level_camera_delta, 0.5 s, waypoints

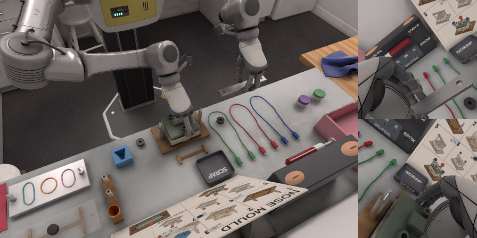R 20 640 461, 0 100 0, 43 0 -90, 86, tips 11 1 134, 26 103 136, 7 103 136, -11 47 60. L 227 558 558, 0 100 0, -42 0 91, 19, tips 15 -32 134, 26 -67 136, 7 -67 135, -11 -47 60. Base. Camera 716, 1 81 59, 100 -1 0

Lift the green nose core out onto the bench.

R498440494500500500485t498514500i499495501m499493500r500499500 L500499500500500500485t499486496i499506498m499506497r500501500 B500500500
